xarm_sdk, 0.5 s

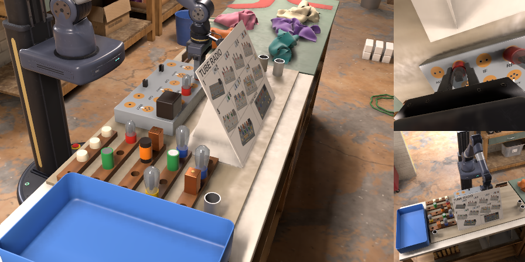R 524 94 87, 0 2 -100, 11 -99 -2, 31. Base. Camera 1097 -1101 750, -36 74 -57, 89 46 4
arm.set_servo_cartesian([523.7, 94.2, 86.8, -179.1, -0.3, 6.2])
arm.set_gripper_position(237)
base.move(0.0, 0.0, 0.0)

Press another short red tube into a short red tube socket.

arm.set_servo_cartesian([523.2, 92.9, 88.3, -179.6, -0.5, 6.2])
arm.set_gripper_position(353)
